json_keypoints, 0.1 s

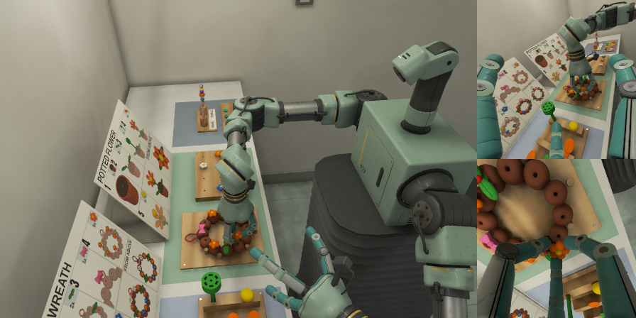R 475 47 80, 0 0 -100, -45 89 0, 22, tips 0 -18 146, 17 10 146, -18 10 146. L 407 291 294, 52 -85 -7, -82 -52 23, 142, tips 0 82 147, 71 -41 147, -71 -41 147. Base. Camera 515 683 871, -6 -77 -63, -100 9 -1
{"right": {"points": [475.2, 47.2, 200.3, 484.3, 28.3, 80.2, 465.3, 66.3, 80.3], "thumb": [0.0, -17.7, 146.3], "index": [17.1, 9.7, 146.5], "middle": [-17.8, 9.9, 146.4]}, "left": {"points": [344.6, 393.2, 302.2, 339.9, 248.9, 312.2, 473.5, 333.0, 275.5], "thumb": [0.0, 82.0, 146.6], "index": [71.1, -41.0, 146.5], "middle": [-71.1, -41.0, 146.5]}, "base": [0.0, 0.0, 0.000]}

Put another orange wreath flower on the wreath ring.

{"right": {"points": [475.3, 46.6, 200.0, 481.1, 34.2, 80.0, 468.7, 58.9, 80.0], "thumb": [0.0, -13.8, 144.1], "index": [10.4, 6.5, 143.6], "middle": [-10.8, 7.8, 143.5]}, "left": {"points": [344.6, 393.3, 302.2, 339.9, 248.9, 312.1, 473.5, 333.1, 275.6]}, "base": [0.1, 0.1, 0.000]}
